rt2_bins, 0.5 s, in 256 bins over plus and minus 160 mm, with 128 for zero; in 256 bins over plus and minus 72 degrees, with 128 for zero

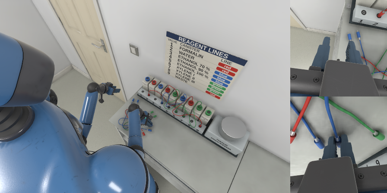R 453 10 23, 19 -42 -89, 92 40 1, 12. L 467 328 205, 67 0 -74, 0 -100 0, 34. Base. Camera 106 -301 1065, 41 39 -82, 62 -78 -6

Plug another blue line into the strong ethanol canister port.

0 117 158 197 180 121 112 254 128 128 128 128 128 128 162 128 128 128
